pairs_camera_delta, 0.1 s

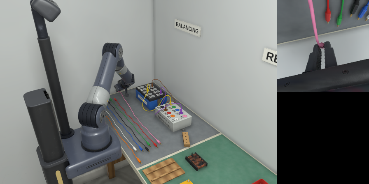R -150 -13 1836, -40 33 86, -81 32 -50, 10. Base. Camera 966, -4 -87 -49

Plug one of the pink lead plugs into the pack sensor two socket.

position x=+1 y=-24 z=-16 rotation rx=-6.5 ry=-2.6 rz=-7.0 grip=-10 | base forward=+0 left=+0 turn_left=+0.0
